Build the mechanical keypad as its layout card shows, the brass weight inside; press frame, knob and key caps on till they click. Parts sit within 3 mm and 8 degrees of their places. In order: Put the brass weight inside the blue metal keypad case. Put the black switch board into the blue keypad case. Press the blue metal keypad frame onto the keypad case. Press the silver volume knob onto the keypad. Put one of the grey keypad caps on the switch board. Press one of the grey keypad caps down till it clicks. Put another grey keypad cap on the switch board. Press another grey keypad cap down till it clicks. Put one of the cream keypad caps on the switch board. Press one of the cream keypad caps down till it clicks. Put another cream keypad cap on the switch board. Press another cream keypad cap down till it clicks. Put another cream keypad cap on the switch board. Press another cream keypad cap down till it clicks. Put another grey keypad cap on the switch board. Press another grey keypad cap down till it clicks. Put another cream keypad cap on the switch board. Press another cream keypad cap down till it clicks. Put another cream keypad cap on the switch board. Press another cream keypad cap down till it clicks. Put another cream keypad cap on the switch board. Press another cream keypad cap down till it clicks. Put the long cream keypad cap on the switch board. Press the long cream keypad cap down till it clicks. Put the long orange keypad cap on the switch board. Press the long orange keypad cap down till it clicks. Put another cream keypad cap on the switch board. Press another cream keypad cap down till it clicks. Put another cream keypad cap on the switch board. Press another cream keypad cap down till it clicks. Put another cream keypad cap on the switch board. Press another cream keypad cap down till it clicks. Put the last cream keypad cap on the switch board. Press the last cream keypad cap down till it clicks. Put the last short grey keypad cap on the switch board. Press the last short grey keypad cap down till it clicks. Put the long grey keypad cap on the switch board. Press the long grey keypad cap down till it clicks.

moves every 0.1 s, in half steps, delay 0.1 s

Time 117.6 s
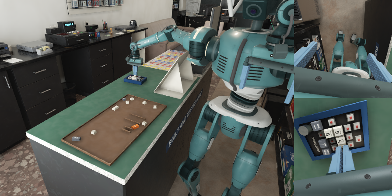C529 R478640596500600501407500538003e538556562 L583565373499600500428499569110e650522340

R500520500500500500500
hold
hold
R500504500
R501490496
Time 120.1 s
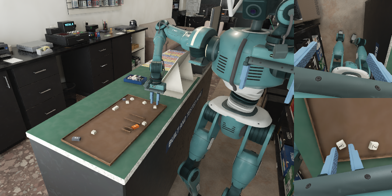C529 R513643490500600499408501539024e522549554 L583565373499600500428499569110e650522340

hold
hold
R500500500500512500500
R500498500500528500500
R500498500500554500500
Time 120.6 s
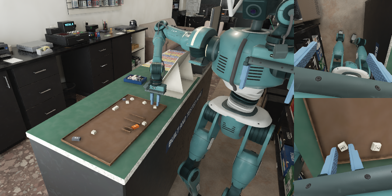C529 R513643490501600499410501544024e522549554 L583565373499600500428499569110e650522340

R500498500499578502500
R500498500499596502500e509510505
R500496500500606500500
R500498500500604500500
R499500502500592500500
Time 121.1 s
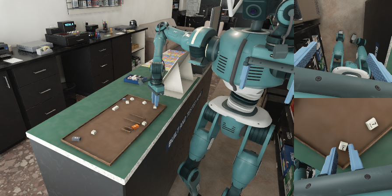C529 R513642490500600499467501594024e524551556 L583565373499600500428499569110e650522340

R500502500500566500500
R502504501500542500500
R500504500500520500500
hold
hold
